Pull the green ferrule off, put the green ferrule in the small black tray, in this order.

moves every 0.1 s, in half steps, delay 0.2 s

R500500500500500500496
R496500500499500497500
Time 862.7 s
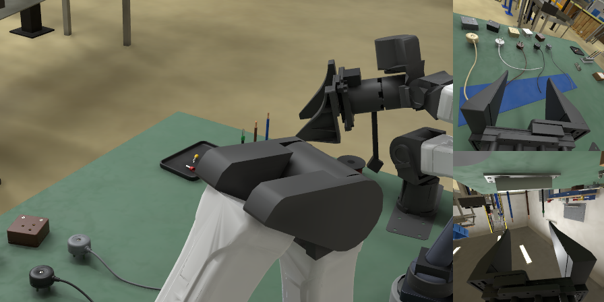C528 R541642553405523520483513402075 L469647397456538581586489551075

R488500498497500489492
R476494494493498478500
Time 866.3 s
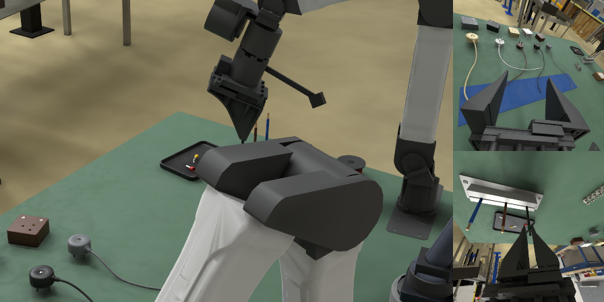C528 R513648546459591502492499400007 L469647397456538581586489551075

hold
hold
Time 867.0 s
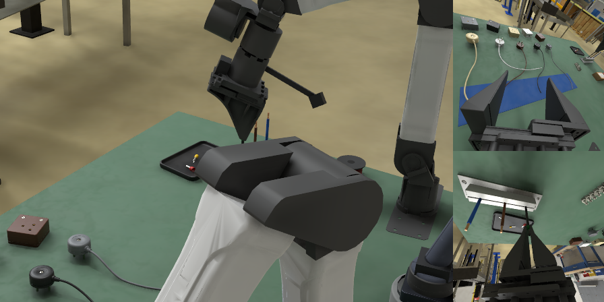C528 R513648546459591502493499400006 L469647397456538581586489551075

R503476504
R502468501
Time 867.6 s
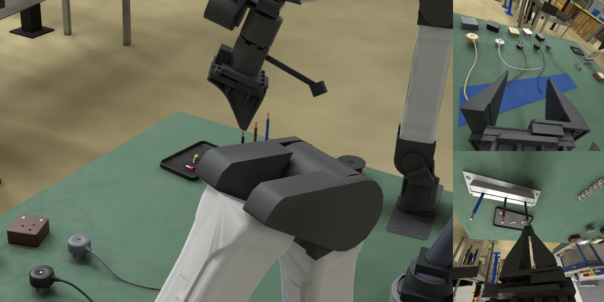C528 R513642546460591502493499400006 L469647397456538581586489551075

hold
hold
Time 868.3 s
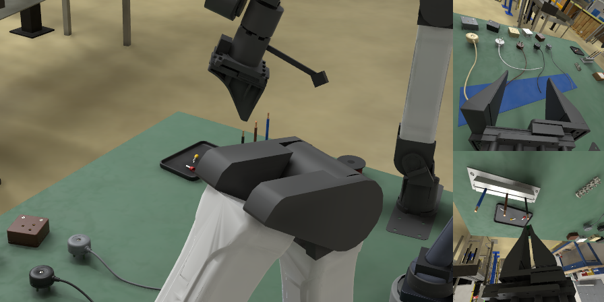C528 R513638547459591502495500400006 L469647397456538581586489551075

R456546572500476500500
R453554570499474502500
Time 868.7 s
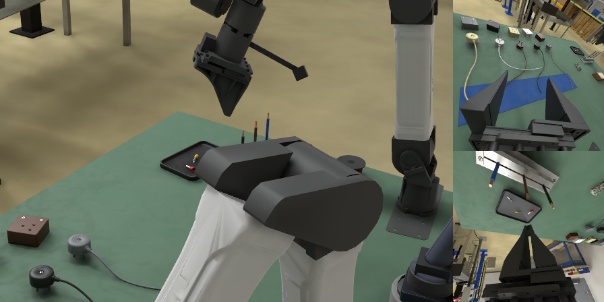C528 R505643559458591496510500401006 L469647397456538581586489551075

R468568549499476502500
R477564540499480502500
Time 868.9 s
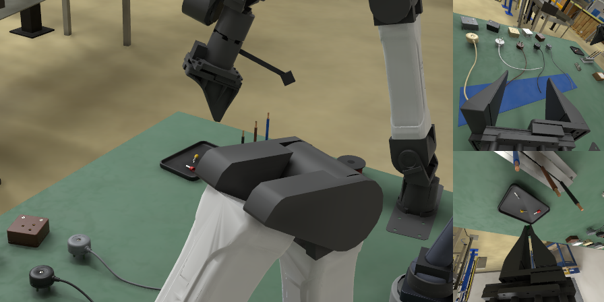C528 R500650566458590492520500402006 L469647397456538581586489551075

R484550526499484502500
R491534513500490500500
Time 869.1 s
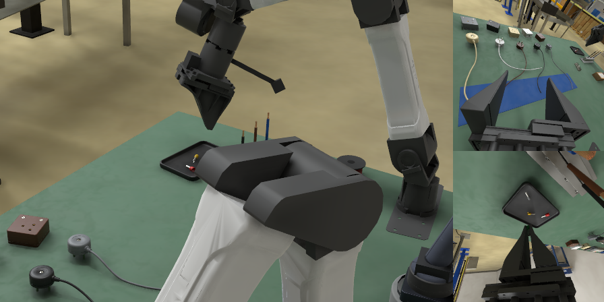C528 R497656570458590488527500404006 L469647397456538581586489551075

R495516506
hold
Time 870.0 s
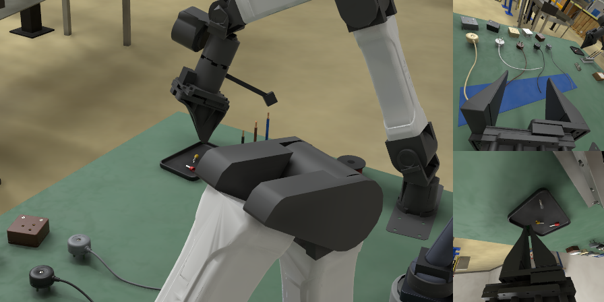C528 R496664573459590486533501406006 L469647397456538581586489551075

R503516499
hold
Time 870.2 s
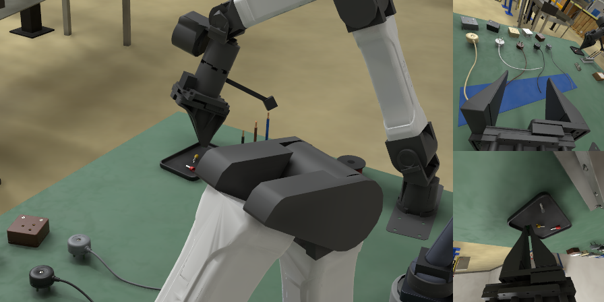C528 R496666573459590486533501406006 L469647397456538581586489551075

hold
hold
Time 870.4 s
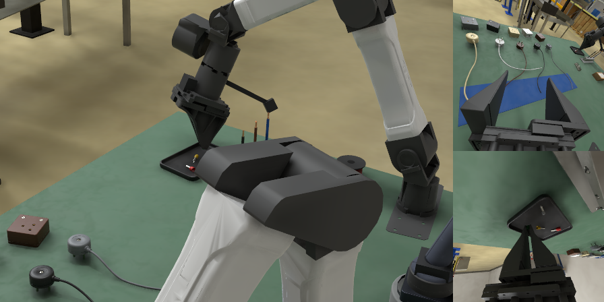C528 R496667573459590486533501406006 L469647397456538581586489551075

R503506499498500499511
hold
hold
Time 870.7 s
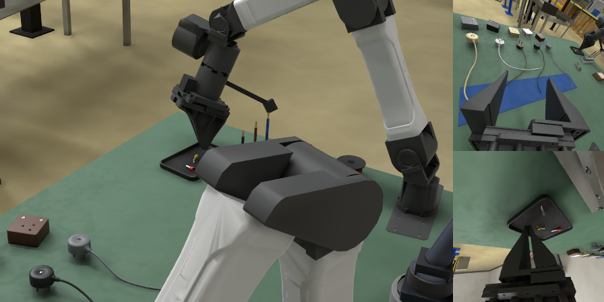C528 R496667573458590486533501406006 L469647397456538581586489551075

hold
R503500499
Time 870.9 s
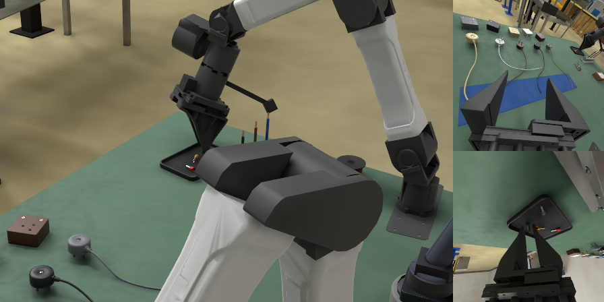C528 R496667573458590486533501406017 L469647397456538581586489551075

R503490499
R503470499
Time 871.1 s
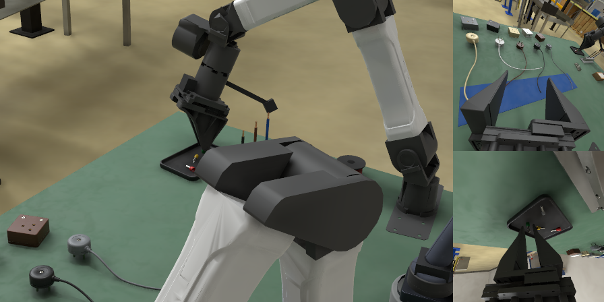C528 R496667573458590486533501406017 L469647397456538581586489551075

R501444503
R504420505501500503540
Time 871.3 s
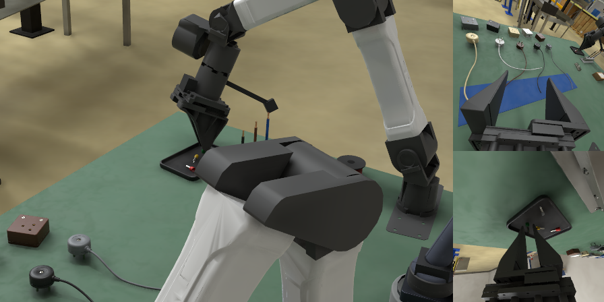C528 R496667572459590486533500406017 L469647397456538581586489551075

R512406506501500503540
R520410508501500503540
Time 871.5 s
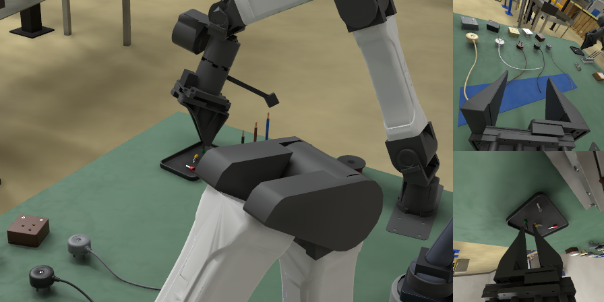C528 R497662572460590485533499406017 L469647397456538581586489551075

R522422509501500503532
R520440508
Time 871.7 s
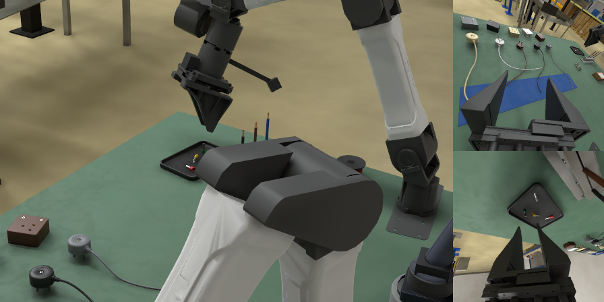C528 R498654573459590485533500406043 L469647397456538581586489551075

R514456507
R508472506
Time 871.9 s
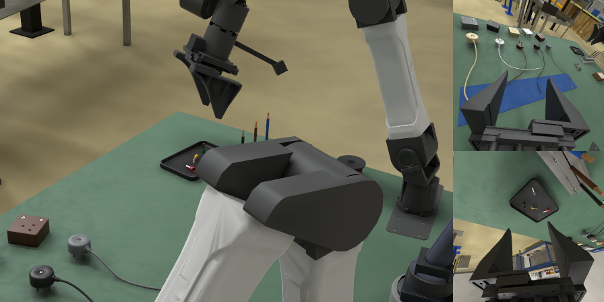C528 R500646574459590486533500406075 L469647397456538581586489551075

hold
hold
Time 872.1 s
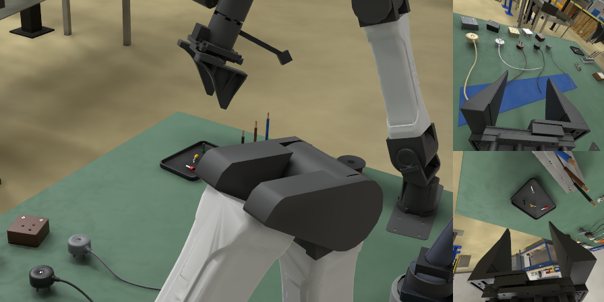C528 R502642575459590486533500406075 L469647397456538581586489551075

hold
hold
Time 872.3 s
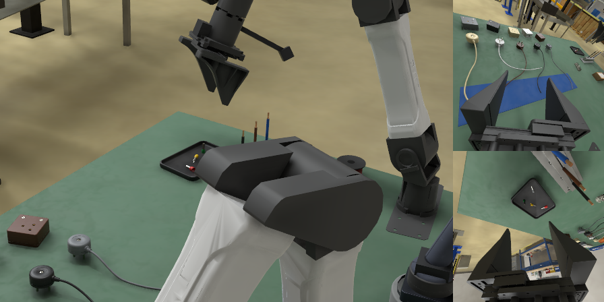C528 R502641575459590486533500406075 L469647397456538581586489551075

hold
hold
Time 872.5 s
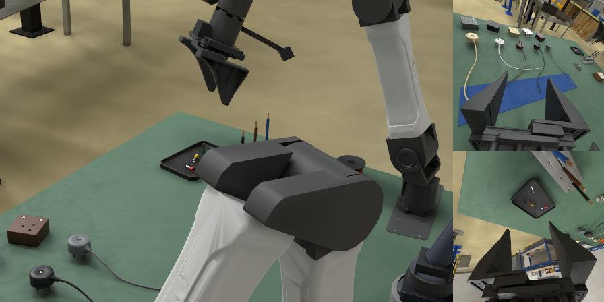C528 R502641575459590486533500406075 L469647397456538581586489551075

hold
hold
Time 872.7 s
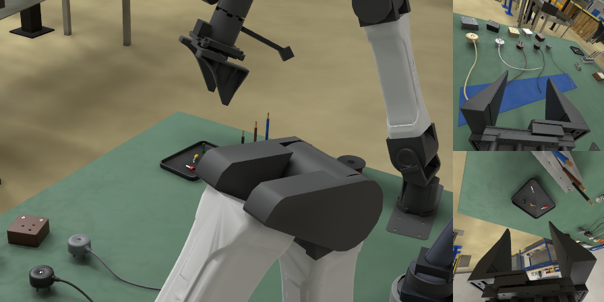C528 R502641575459590486533500406075 L469647397456538581586489551075

hold
hold
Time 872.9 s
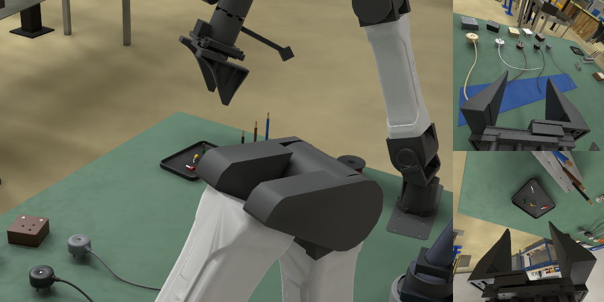C528 R502641575459590486533500406075 L469647397456538581586489551075

hold
hold
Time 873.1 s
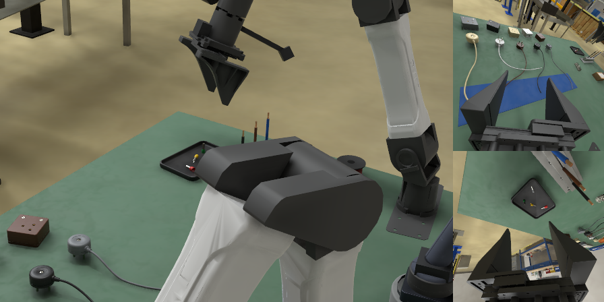C528 R502641575459590486533500406075 L469647397456538581586489551075

done
